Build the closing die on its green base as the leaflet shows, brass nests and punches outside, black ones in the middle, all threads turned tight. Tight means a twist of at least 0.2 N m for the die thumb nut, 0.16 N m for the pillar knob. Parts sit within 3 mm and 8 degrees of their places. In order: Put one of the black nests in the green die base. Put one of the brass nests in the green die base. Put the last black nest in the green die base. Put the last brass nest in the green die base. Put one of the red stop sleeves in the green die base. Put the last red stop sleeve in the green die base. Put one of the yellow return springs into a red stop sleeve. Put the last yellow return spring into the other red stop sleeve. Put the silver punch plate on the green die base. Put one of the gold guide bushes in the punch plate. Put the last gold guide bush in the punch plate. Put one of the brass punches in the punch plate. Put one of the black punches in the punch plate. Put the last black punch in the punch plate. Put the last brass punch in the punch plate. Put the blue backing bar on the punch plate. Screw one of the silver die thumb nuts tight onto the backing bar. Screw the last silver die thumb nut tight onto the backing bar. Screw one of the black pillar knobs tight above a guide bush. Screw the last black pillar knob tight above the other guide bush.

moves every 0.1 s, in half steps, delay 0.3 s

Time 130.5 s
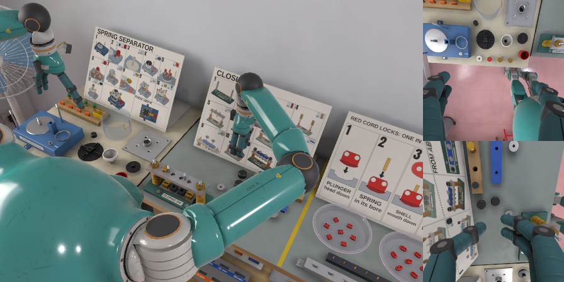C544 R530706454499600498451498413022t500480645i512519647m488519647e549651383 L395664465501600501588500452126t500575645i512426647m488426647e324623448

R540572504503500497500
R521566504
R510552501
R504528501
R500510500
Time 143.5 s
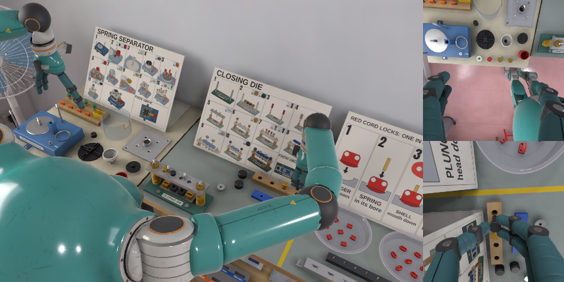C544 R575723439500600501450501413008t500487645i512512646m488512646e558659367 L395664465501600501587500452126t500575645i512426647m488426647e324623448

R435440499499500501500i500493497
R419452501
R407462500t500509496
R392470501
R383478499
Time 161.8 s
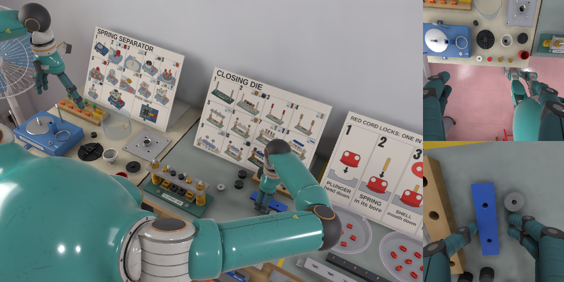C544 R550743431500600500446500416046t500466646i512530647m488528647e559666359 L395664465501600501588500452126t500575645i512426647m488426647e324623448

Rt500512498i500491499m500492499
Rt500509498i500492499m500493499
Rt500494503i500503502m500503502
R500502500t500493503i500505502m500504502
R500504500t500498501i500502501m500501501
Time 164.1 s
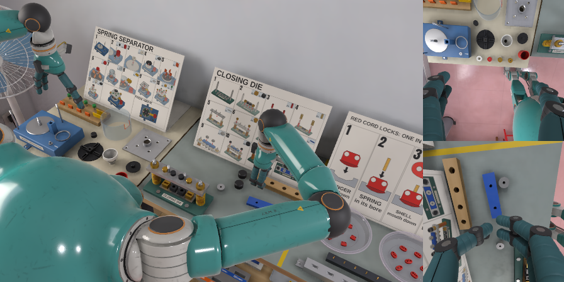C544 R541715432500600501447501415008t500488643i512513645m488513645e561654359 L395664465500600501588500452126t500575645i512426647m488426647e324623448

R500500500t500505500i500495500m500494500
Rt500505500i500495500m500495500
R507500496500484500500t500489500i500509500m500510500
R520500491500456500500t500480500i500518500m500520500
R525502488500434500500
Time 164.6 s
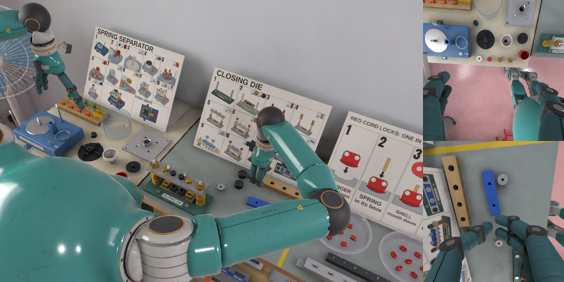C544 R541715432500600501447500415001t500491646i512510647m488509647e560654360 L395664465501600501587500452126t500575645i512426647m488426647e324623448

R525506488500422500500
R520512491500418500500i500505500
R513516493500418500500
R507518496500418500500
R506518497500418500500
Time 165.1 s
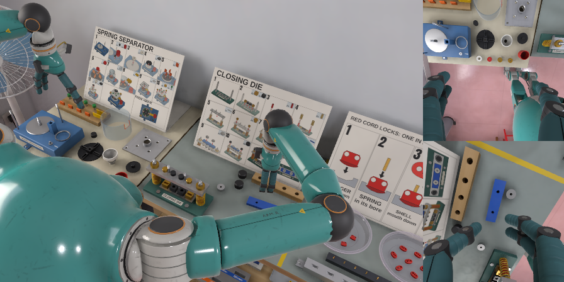C544 R546716430499600500496500400037t500472646i512526647m488527647e561653357 L395664465501600501587500452126t500575645i512426647m488426647e324623448

R504520498500418500500
R504520498500418500500
R504518498501418499500
R503518500501418499500
R501518499500418500500
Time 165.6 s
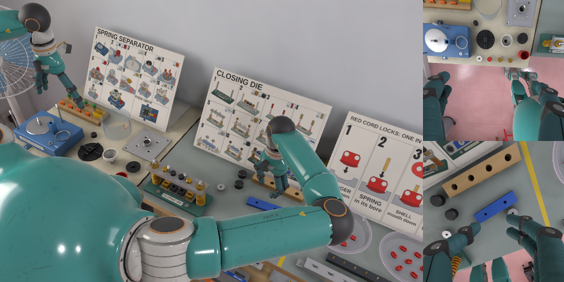C544 R548720429499600500566500425039t500472646i512527647m488528647e561655356 L395664465501600501588500452126t500575645i512426647m488426647e324623448

R501518499500418500500
R501518499500418500500
R500520500500418500500e500500503
R501520501500418500500
R503520500500418500500
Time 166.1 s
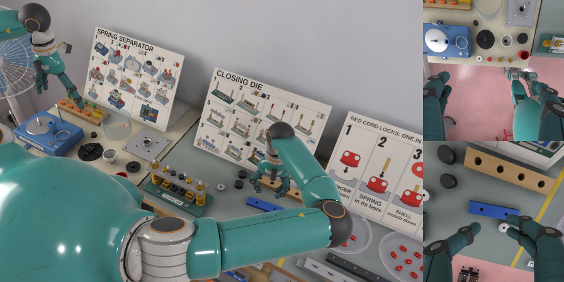C544 R548725428500600500599500484039t500472646i512527647m488528647e561657356 L395664465501600501587500452126t500575645i512426647m488426647e324623448

R501522499500418500500
R500524500500418500500
R500526500500422500500
R500530500500426500500
R501524499500444500500
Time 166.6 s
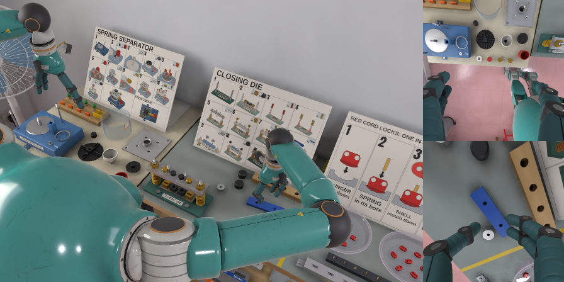C544 R549731428500600499577500564039t500472646i512527647m488528647e561658356 L395664465501600501587500452126t500575645i512426647m488426647e324623448

R500512500500474500500
hold
hold
hold
R499514499503500500500
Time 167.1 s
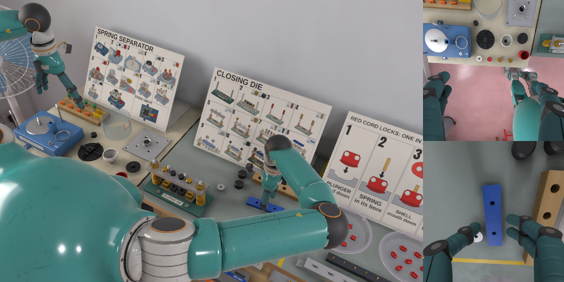C544 R549736428500600499540501592039t500472646i512527647m488528647e561661357 L395664465501600501587500452126t500575645i512426647m488426647e324623448

R499526499
R499532499
R500528503
R500518500
hold
Rt500504500i500496500m500495500
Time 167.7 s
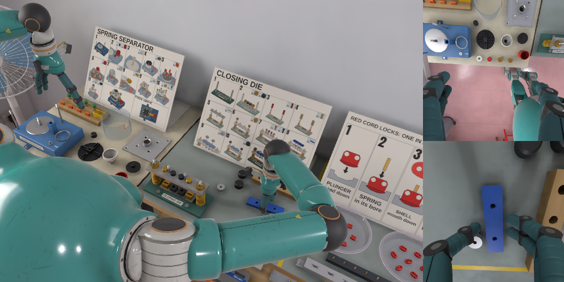C544 R548741428500600501540499592039t500472646i512527647m488528647e560663357 L395664465501600501587500452126t500575645i512426647m488426647e324623448

Rt500505500i500495500
Ri500495500
Rt500505500i500495500m500494500
Rt500505500i500495500m500495500
Rt500505500i500498500m500494500
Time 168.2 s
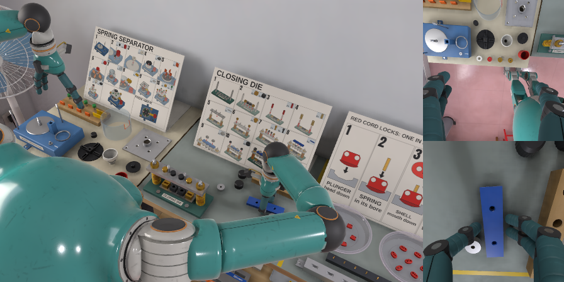C544 R548743428500600501540499592035t500473646i512525647m488525647e560664357 L395664465501600501587500452126t500575645i512426647m488426647e324623448

Rt500501500m500499500
R501506499t500506498i500495498m500496498
Rt500510496i500491497m500492497
Rt500514495i500489496m500489496
Ri500490497m500490497
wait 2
R500482500
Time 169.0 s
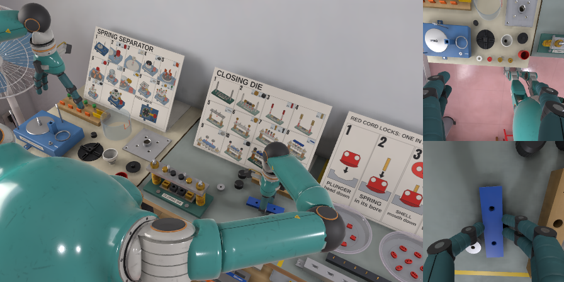C544 R548743428500600501540499592025t500478645i512520646m488520646e560664357 L395664465501600501587500452126t500575645i512426647m488426647e324623448

R499458499
R494426503
R486410503500502500500
R475408504
R468416505499502501500
R456424508499502501500
R445434509500504500500
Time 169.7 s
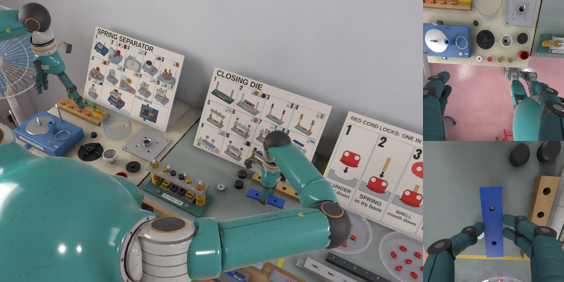C544 R547729428500600501540499591025t500478645i512520646m488520646e561658356 L395664465501600501587500452126t500575645i512426647m488426647e324623448

R432446511500504500500e491474530
R423456512500504500500
R413470514497504500500
R404480517497504500500
R394488519500504500500
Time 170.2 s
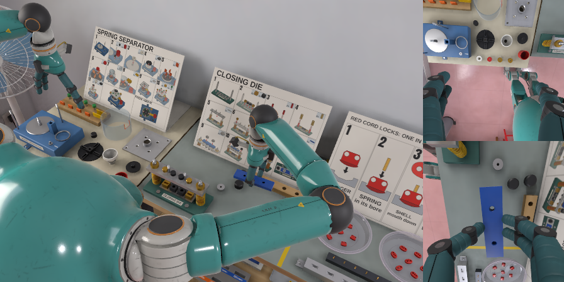C544 R534710431500600501543499590025t500478645i512520646m488520646e560650360 L395664465500600501587500452126t500575645i512426647m488426647e324623448

R387494520500504500500
R383500519499504501500
R382502521499504501500
R389504519500504500500
R403508516
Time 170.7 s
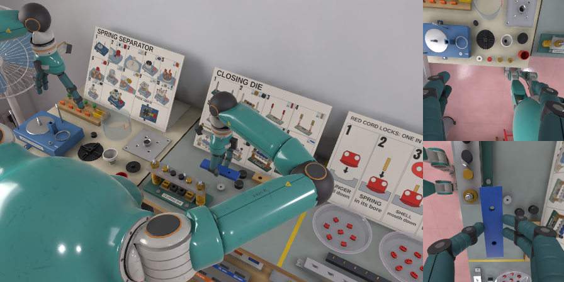C544 R507705435500600500547500589025t500478645i512520646m488520646e553649377 L395664465500600501588500452126t500575645i512426647m488426647e324623448

R430512511501502501500
R458514507
R483508503
R494502500
hold
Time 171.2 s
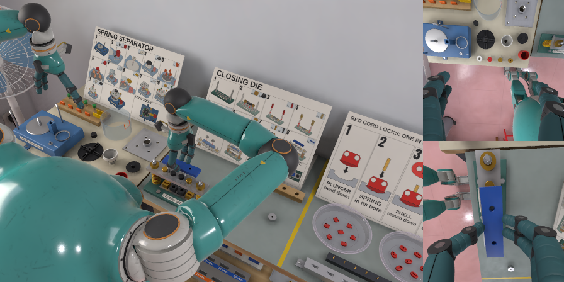C544 R480707439500600500549500587025t500478645i512520646m488520646e539652395 L395664465500600501587500452126t500575645i512426647m488426647e324623448

hold
R500504500
R499510501
R499514501
R500512500
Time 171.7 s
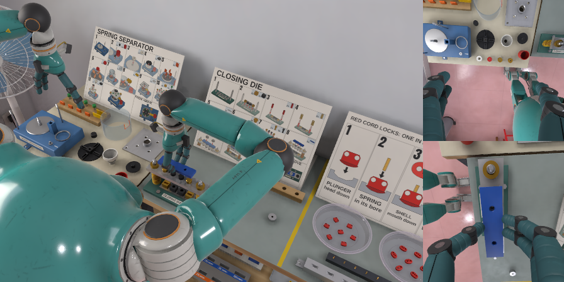C544 R478709440500600500549500587025t500478645i512520646m488520646e538653396 L395664465501600501587500452126t500575645i512426647m488426647e324623448

R500512500501502499500
R500512500
R500514500500500500500
R500514500
R500512500
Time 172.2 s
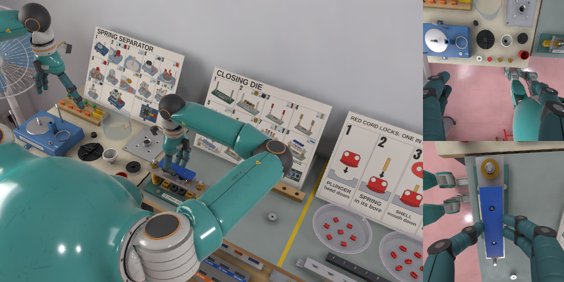C544 R477713440500600501550499587025t500478645i512520646m488520646e538655396 L395664465501600501587500452126t500575645i512426647m488426647e324623448

R500510500
hold
hold
R500500500
hold
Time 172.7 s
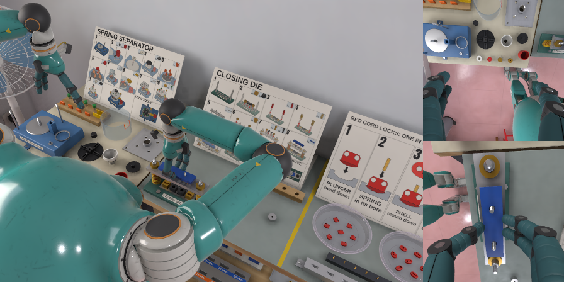C544 R477716440500600500550500587025t500478645i512520646m488520646e538657396 L395664465501600501587500452126t500575645i512426647m488426647e324623448

hold
hold
Rt500506498i500495499m500495499
Rt500499500i500499500m500499500
Rt500498500i500502500m500501500
Rt500498500i500503500m500503500
Rt500497500i500504500m500504500
hold
Ri500503500m500503500
hold
Rt500499500
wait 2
R503478500t500502500i500498500m500498500
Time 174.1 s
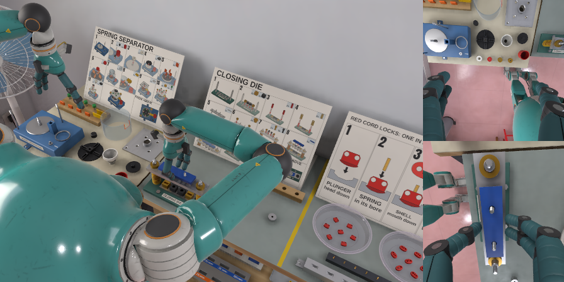C544 R477716440500600500550500587036t500473645i512526647m488526647e538657396 L395664465501600501587500452126t500575645i512426647m488426647e324623448

R508458500500496500500t500506499i500495499m500495499
R537450505500488500500t500501500i500498500m500498500
R568456509500480500500t500506499i500495499m500495499
R592472516500470500500t500499500i500501500m500501500
R602492517499464501500
R594514514497464500500t500498501
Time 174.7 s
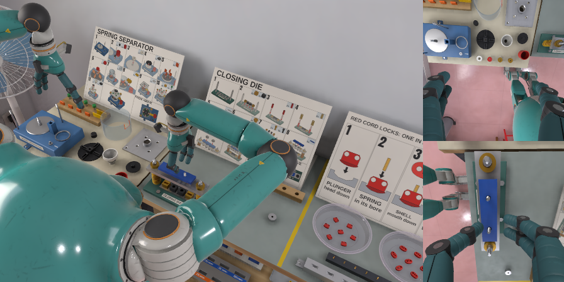C544 R483708441500600501544499590030t500476645i512523646m488523646e540653395 L395664465501600501587500452126t500575645i512426647m488426647e324623448

R577534512499464499500t500499501
R560558509501464499500
R548578507501464499500
R533592503500466500500
R519596504500470500500
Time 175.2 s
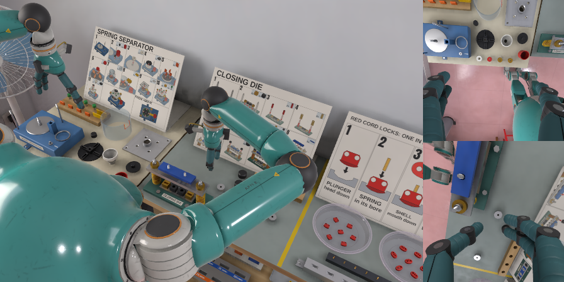C544 R505709444500600499517501599031t500476645i512524646m488524646e548652384 L395664465501600501587500452126t500575645i512426647m488426647e324623448

R509580503501480499500
R504556501501488499500
R500528500
hold
R500500500
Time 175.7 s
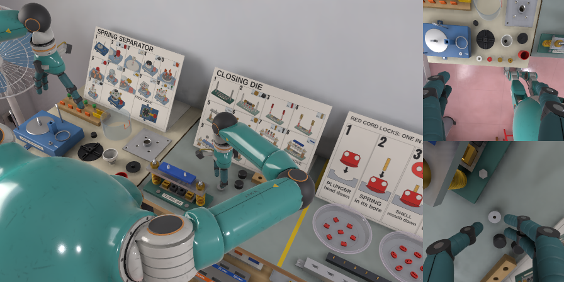C544 R513733445500600500488500599031t500475646i512524646m488524646e549663382 L395664465501600501587500452126t500575645i512426647m488426647e324623448

hold
R500502500
R500514500
R500526500
R500532500
R500528500
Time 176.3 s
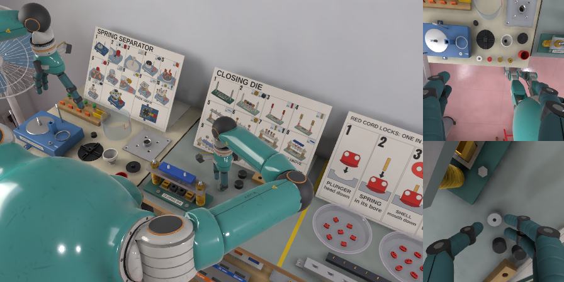C544 R513736445500600500487500599031t500475646i512524646m488524646e549665381 L395664465501600501587500452126t500575645i512426647m488426647e324623448

R501518499
hold
hold
Rt500505500i500497501m500497501
Ri500496501m500496501
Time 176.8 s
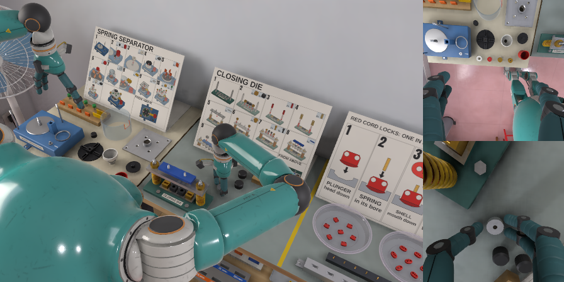C544 R513742445500600500487500599031t500475646i512524646m488524646e548668382 L395664465501600501587500452126t500575645i512426647m488426647e324623448

Rt500505500i500495500m500495500
Rt500505500i500494500m500494500
Rt500505500i500494500m500494500
Rt500501500i500499500m500495500
Rt500503499i500497499m500498499
Rt500507497i500494498m500495498
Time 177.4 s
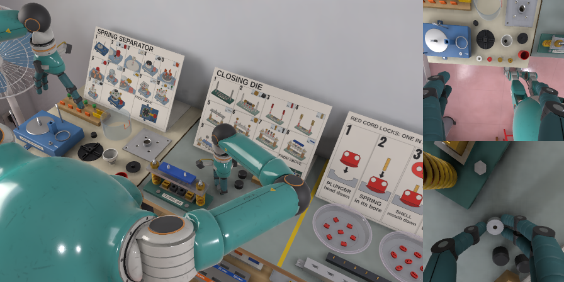C544 R513742445500600500487500599020t500481646i512519647m488518647e548668381 L395664465501600501587500452126t500575645i512426647m488426647e324623448

Rt500511496i500492497m500493497
Rt500509497i500494498m500495498
Ri500493498m500494498
hold
Rt500509497m500493498
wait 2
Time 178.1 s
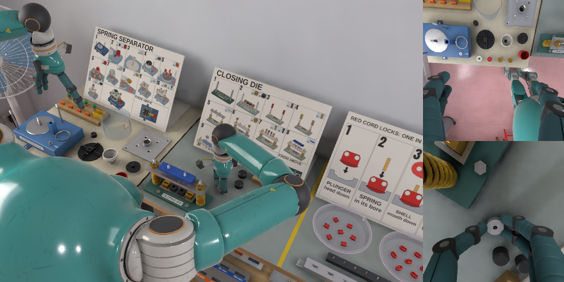C544 R513742445500600500487500599017t500483646i512518647m488517647e548668381 L395664465501600501587500452126t500575645i512426647m488426647e324623448

R500480500500498500500i500492497
R499456501500494500500
R496428502500488500500t500510496m500492497
R491412497500482500500
R483402498500476500500
R474404498499470501500
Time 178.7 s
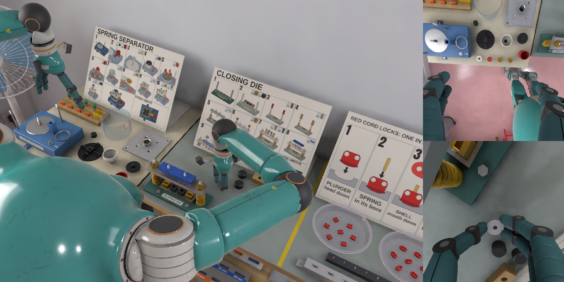C544 R513738446500600500485500599017t500483646i512517647m488517647e549666381 L395664465501600501587500452126t500575645i512426647m488426647e324623448

R462414500499470501500i500492497
R452432499500472500500t500511496m500492497
R439450498500472500500i500491497
R431464495499472499500
R418480494499472499500
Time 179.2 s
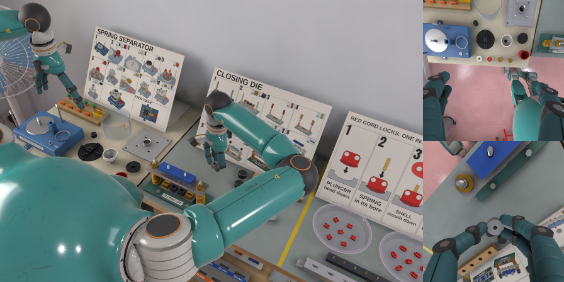C544 R507713445500600500463500593017t500483645i512517647m488517647e549653383 L395664465501600501587500452126t500575645i512426647m488426647e324623448

R405494496500472500500
R402502496499474501500e452496548
R411508496499478501500
R435512496500486500500
R459518497500494500500
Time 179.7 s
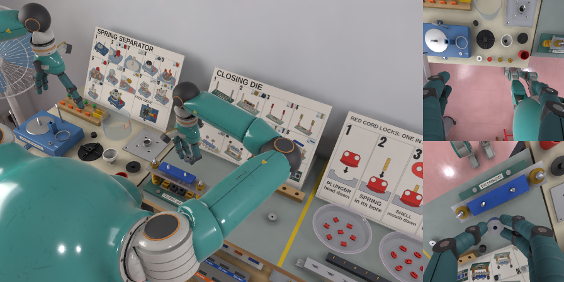C544 R484705444500600500438500578017t500483645i512517647m488517647e541650393 L395664465500600501587500452126t500575645i512426647m488426647e324623448

R483512501501498501500
hold
R500500500
hold
hold
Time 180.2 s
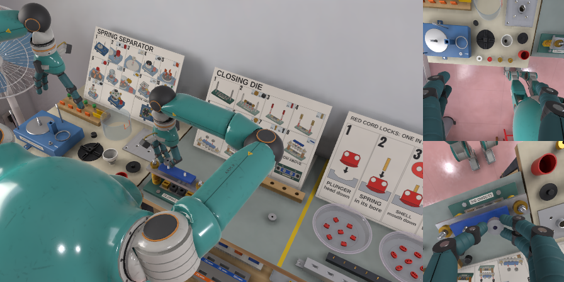C544 R471708443500600500431500572017t500483645i512517647m488517647e532651401 L395664465500600501587500452126t500575645i512426647m488426647e324623448

R501506499
R503512500499500499500
R501516501
R500514500
R499512499
R500510500
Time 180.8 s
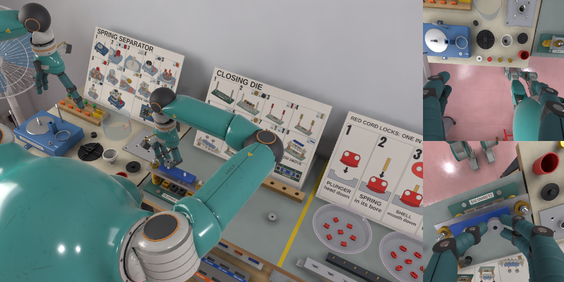C544 R471709443500600500431500572017t500483645i512517647m488517647e533651401 L395664465501600501587500452126t500575645i512426647m488426647e324623448

hold
R500502500
hold
hold
R500502500500522500500t500518492i500486495m500486495
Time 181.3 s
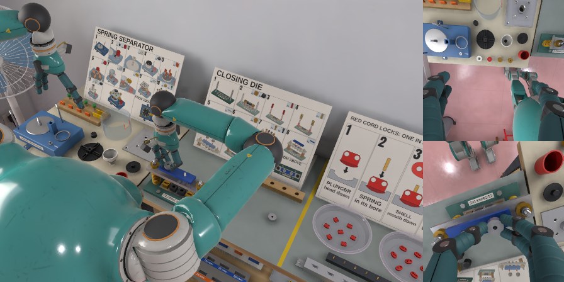C544 R471712443500600500431500572017t500483645i512517647m488517646e532653401 L395664465501600501587500452126t500575645i512426647m488426647e324623448

R500502500500550500500t500527486i500479491m500479491
R499500499500580500500t500528484i500478490m500477490
R499500499500604500500t500528485
R499500499501616499500
R497500500501620499500
R497500500500620500500
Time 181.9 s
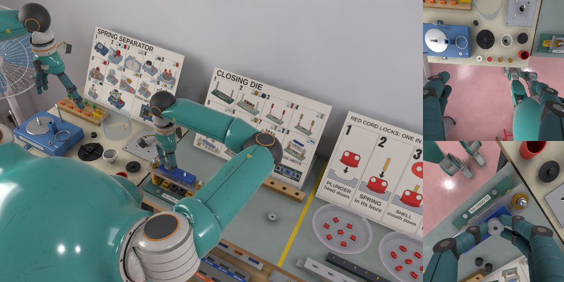C544 R471712443500600500469500595015t500485645i512516646m488517646e532654401 L395664465501600501588500452126t500575645i512426647m488426647e324623448

R500500500500618500500
R500500500500618500500
R500500500500620500500
R500500500501618499500
R501500501501618499500
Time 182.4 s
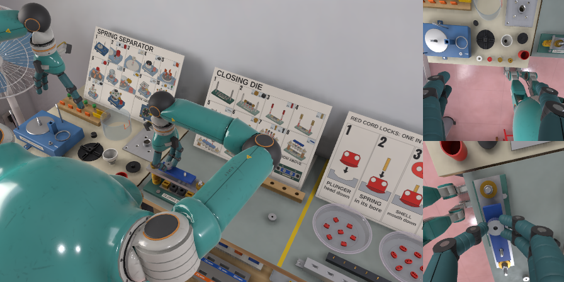C544 R470713443500600500571500571015t500485645i512516646m488517646e532655401 L395664465501600501587500452126t500575645i512426647m488426647e324623448

R501500501500620500500
R501500501500620500500
R500500500501618499500
R500500500501618499500
R500500500501620501500e501518499
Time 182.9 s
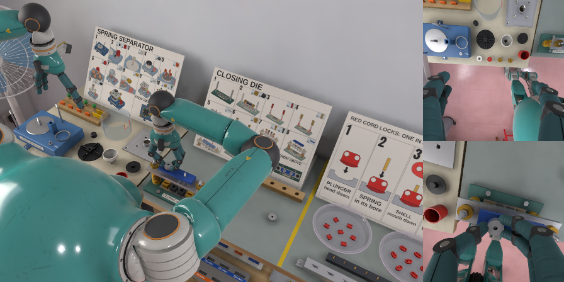C544 R470713444500600499595500468015t500485645i512516646m488516646e531656401 L395664465501600501587500452126t500575645i512426647m488426647e324623448

R501500501501620501500
R500500500501618499500
R500500500501618499500
R500500500500618500500
R501500499500620500500
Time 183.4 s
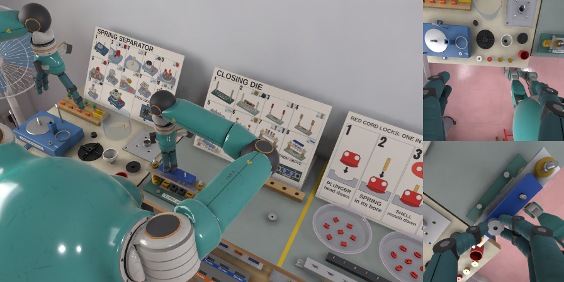C544 R471713444500600500514500401015t500485645i512516646m488517646e531660401 L395664465500600501587500452126t500575645i512426647m488426647e324623448

R500500500501620499500
R500502500501620499500
R499502499501618501500
R499500499501614501500
R500500500501592499500
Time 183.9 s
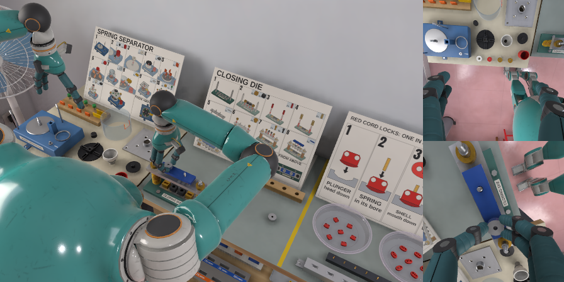C544 R472713444501600500418500443015t500485645i512516646m488516646e531662401 L395664465501600501587500452126t500575645i512426647m488426647e324623448

R499500499501564499500t500521490i500484494m500482493
R499500501500534500500t500507497i500494498m500494498
Rt500499500i500501500m500501500
Rt500498500i500502500m500502500
R500498500500496500500t500498500i500503500m500503500
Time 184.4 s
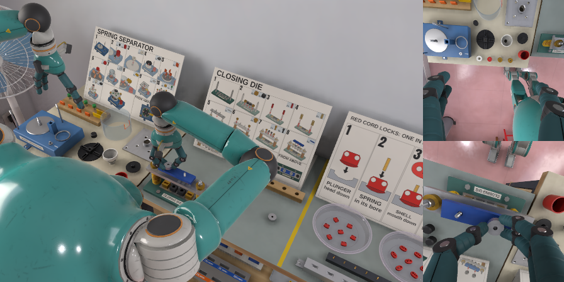C544 R472713443500600500402500521015t500484645i512516646m488516646e531665400 L395664465501600501587500452126t500575645i512426647m488426647e324623448

R497498500500478500500t500497500i500504500m500504500
R497500500500454500500t500496500i500505500m500505500
R497500500500420500500t500495500i500503500m500503500
R500500500500394500500t500497500
R500500500500384500500t500499500
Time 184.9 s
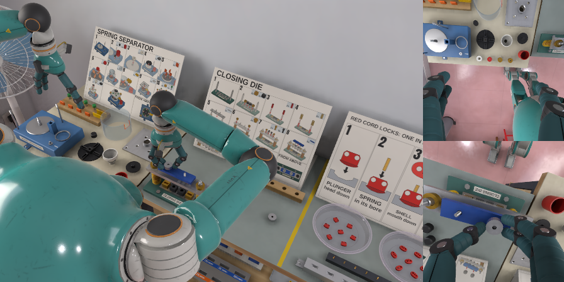C544 R471712443500600500401500512024t500479645i512520646m488520646e531665400 L395664465501600501587500452126t500575645i512426647m488426647e324623448

R500500500499382499500
R500500500499382499500
R500500500499380501500
R500500500499382501500
R500500500500380500500
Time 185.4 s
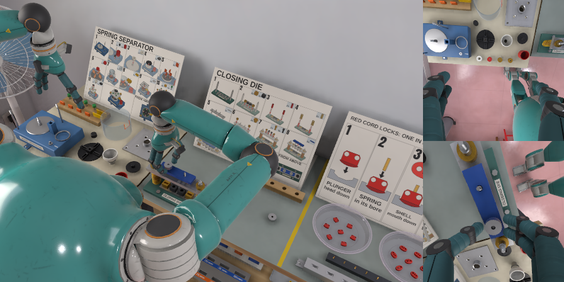C544 R471712443501600500436500423029t500476645i512523646m488522646e531662401 L395664465501600501587500452126t500575645i512426647m488426647e324623448

R500500500500382500500
R500500500499382501500
R500500500499380501500
R500500500500380500500
R500500500500380500500
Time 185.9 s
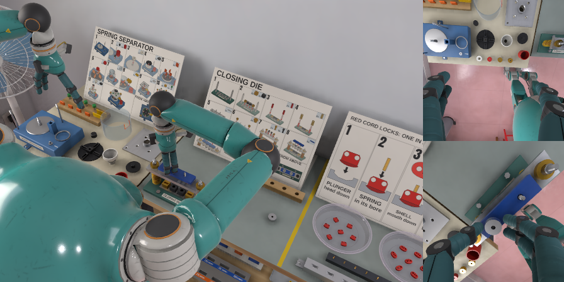C544 R471712443500600500529500404029t500476645i512523646m488522646e532659401 L395664465501600501587500452126t500575645i512426647m488426647e324623448

R500500500500382500500
R501500501500382500500
R501500501500380500500
R500500500500382500500
R500500500497380500500
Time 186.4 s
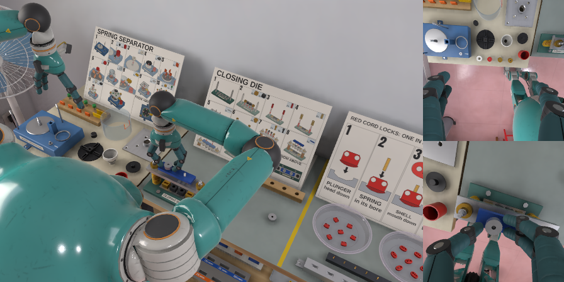C544 R471713443500600500600500495029t500476645i512523646m488522646e532656401 L395664465501600501587500452126t500575645i512426647m488426647e324623448

R500500500497380500500
R500500500500382500500
R501500499500380500500
R501498499499382501500
R500500500499380501500
